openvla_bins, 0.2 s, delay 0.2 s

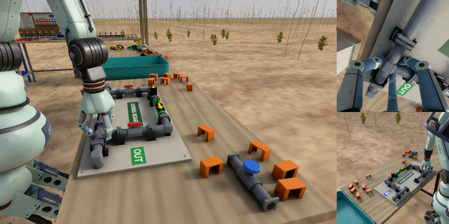R -208 71 623, 0 90 44, 98 -9 19, 31, tips 0 -29 146, 18 9 146, -19 10 145. Base. Camera 1197, -1 -90 -43

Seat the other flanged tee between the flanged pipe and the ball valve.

128 127 128 128 128 128 93 128 120 128 138 134 128 120 133 128 128 128 128
